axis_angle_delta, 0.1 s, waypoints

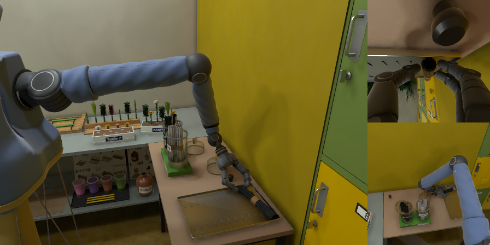R 244 -998 795, -57 -49 -66, 53 -83 15, 38, tips 0 -31 176, 15 29 178, -15 30 178. Base. Camera -865 -853 1603, 91 10 -39, 11 -99 -2

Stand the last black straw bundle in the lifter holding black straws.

position: 0.2 0.1 -0.2; rotation: 0.72 -0.20 0.67 0.6; gripper: 3.8; thumb: 0.0 0.0 0.0; index: 0.0 -0.1 -0.1; middle: 0.0 0.1 -0.1
base: 0.0 0.0 0.0
